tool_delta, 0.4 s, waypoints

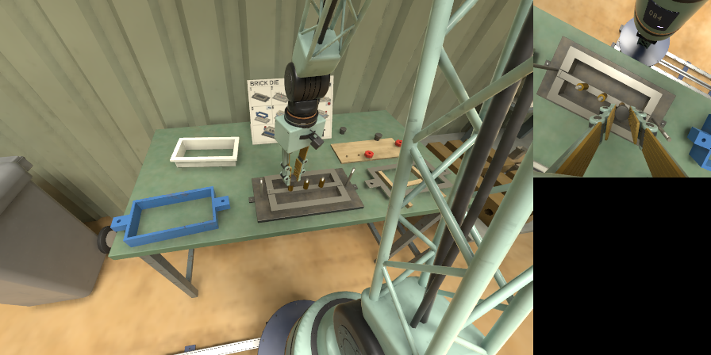R 92 532 486, 0 100 2, -88 1 -48, 32. Base. Head -11 48. Camera 648, 0 74 67, 100 0 0

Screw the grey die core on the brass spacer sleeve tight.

R500500500500500506489 B500500500
